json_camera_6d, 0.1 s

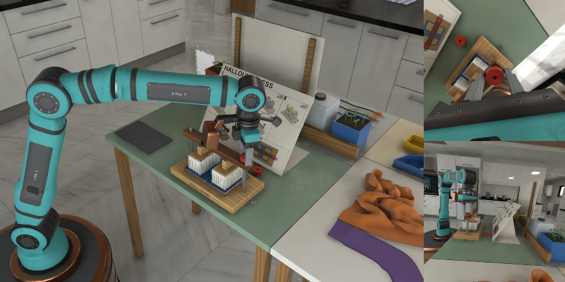R 106 49 1192, 0 81 59, 21 57 -79, 46. Camera 913, 0 -81 -59
{"arm": {"position": [0.106, 0.049, 1.192], "rotation": [0.977, -0.124, 0.172, 0.212, 0.573, -0.792], "gripper": 0.046}}

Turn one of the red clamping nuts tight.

{"arm": {"position": [0.107, 0.049, 1.192], "rotation": [0.871, -0.287, 0.398, 0.490, 0.512, -0.706], "gripper": 0.046}}
